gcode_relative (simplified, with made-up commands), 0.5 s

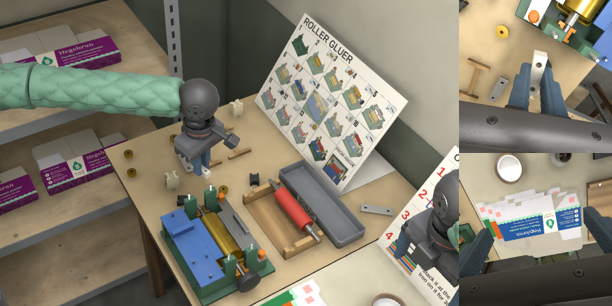R 752 2 302, 0 0 -100, 0 -100 0, 110. L 602 528 146, 0 0 -100, -96 -26 0, 13. Base. Camera 226 -247 1103, 35 59 -73, 87 -49 1

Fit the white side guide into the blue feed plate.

T2 G91 G1 X-49.2 Y-91.2 Z23.6 A0.5 B-0.1 C33.7 S0.0
